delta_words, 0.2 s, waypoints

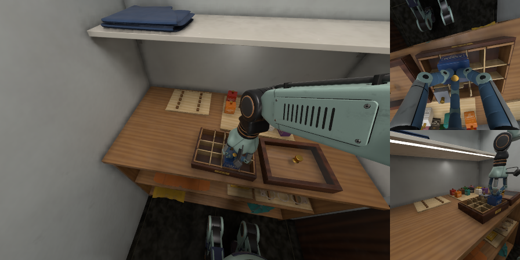R 149 445 233, -1 100 1, -60 -2 80, 8, tips 0 -11 146, 9 6 146, -12 7 146. Base. Camera 560, 0 78 62, 100 0 0

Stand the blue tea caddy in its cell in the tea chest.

R down 5 near 1 close 8t500509496i489494494m511493494 B500500500
